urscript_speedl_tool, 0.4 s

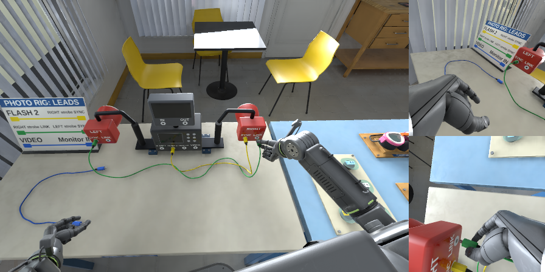R 218 572 435, -66 40 64, 50 87 -3, 4, tips 14 27 105, 13 50 105, 5 37 53, -9 36 47, -18 35 43. L -351 557 149, 37 63 68, 93 -17 -34, 15, tips 12 -20 104, 12 -59 105, 6 -37 63, -8 -34 56, -18 -33 50. Base. Head -15 50. Camera 686, 0 77 64, 100 0 0

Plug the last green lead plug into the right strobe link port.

speedl(in_tool([0.015, 0.000, 0.012, 0.00, 0.00, 0.00]), a=5) # right
rq_move(255) # right
set_thumb([0.000, 0.000, 0.000]) # right
set_index([0.000, 0.000, 0.000]) # right
set_middle([0.000, 0.000, 0.000]) # right
set_ring([0.000, 0.000, 0.000]) # right
set_little([0.000, 0.000, 0.000]) # right
speedl(in_tool([0.000, 0.000, 0.000, 0.00, 0.00, 0.00]), a=5) # left
rq_move(206) # left
set_thumb([0.000, 0.000, 0.000]) # left
set_index([0.000, 0.000, 0.000]) # left
set_middle([0.000, 0.000, 0.000]) # left
set_ring([0.000, 0.000, 0.000]) # left
set_little([0.000, 0.000, 0.000]) # left
set_base([0.000, 0.000, 0.000])
set_head([0.00, 0.00])
